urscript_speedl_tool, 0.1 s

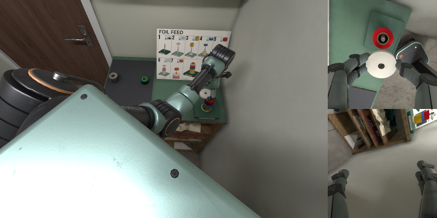R 215 795 -93, 21 52 83, 38 -82 43, 126, tips 0 -75 146, 12 74 147, -12 74 147. L 211 640 438, 0 100 0, 19 0 -98, 46, tips 0 32 145, 12 -31 146, -12 -33 146. Base. Head 39 61. Camera 822, 0 88 48, 100 0 0

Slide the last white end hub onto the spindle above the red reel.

speedl(in_tool([0.000, 0.000, 0.000, 0.00, 0.00, 0.00]), a=5) # right
rq_move(0) # right
set_thumb([0.000, 0.000, 0.000]) # right
set_index([0.000, 0.000, 0.000]) # right
set_middle([0.000, 0.000, 0.000]) # right
speedl(in_tool([0.078, 0.009, 0.000, 0.00, 0.00, 0.00]), a=5) # left
rq_move(192) # left
set_thumb([0.000, 0.000, 0.000]) # left
set_index([0.000, 0.000, 0.000]) # left
set_middle([0.000, 0.000, 0.000]) # left
set_base([0.000, 0.000, 0.00])
set_head([0.00, 0.00])
